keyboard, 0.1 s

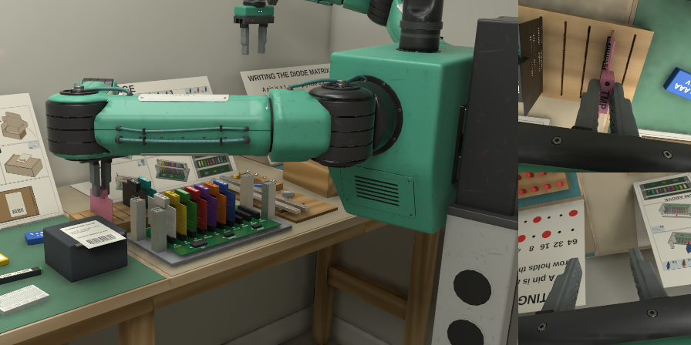R -9 202 1851, 1 100 0, -74 1 -68, 50. L -330 460 1342, -2 100 0, -75 -1 -66, 11. Base. Camera 549, 1 29 96, 100 -3 0

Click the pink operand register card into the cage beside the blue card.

L> r2 x11
